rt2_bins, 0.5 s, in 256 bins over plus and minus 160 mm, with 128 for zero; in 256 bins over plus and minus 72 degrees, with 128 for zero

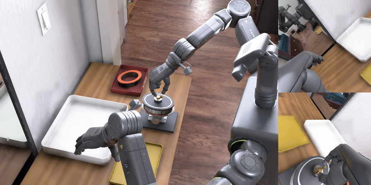R 459 -124 181, -1 -1 -100, 78 63 -1, 11, tips 15 28 124, 15 65 125, 6 43 74, -10 41 66, -22 39 59. L 474 334 314, 0 0 -100, -100 0 0, 96, tips 15 12 123, 21 -106 124, 4 -106 125, -13 -107 122, -28 -104 102. Base. Camera 94 845 1153, 31 -66 -68, -91 -42 -1

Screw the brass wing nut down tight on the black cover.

0 128 128 113 128 128 133 227 128 128 128 128 128 128 128 128 128 128 128 128 128 128 128 128 128 128 128 128 128 0 128 128 128 128 128 128 128 128 128 128 128 128 128 128 128 128 128 128
